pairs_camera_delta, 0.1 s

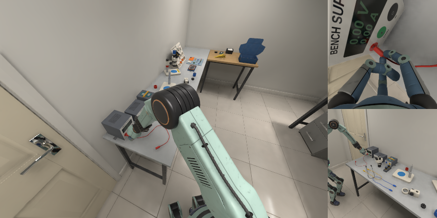R -244 190 783, -53 44 73, 77 62 18, 17, tips 0 28 100, 9 6 148, -9 6 148. Base. Camera 1498, 0 -71 -70

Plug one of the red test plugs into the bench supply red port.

position x=-6 y=-1 z=+2 rotation rx=+0.1 ry=-0.2 rz=+0.1 grip=-16 thumb thumb_x=+0 thumb_y=+0 thumb_z=+0 index index_x=-10 index_y=-10 index_z=-7 middle middle_x=+11 middle_y=-11 middle_z=-7
